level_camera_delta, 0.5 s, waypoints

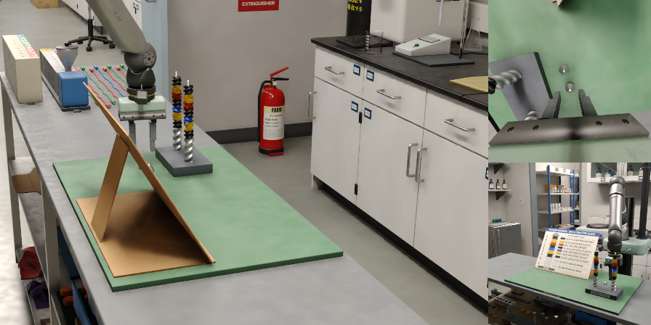R -240 592 1886, 0 100 0, -97 0 -23, 35. Base. Camera 661, 0 32 95, 100 -1 0

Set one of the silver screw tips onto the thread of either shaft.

R499543501500500500500 B500500500
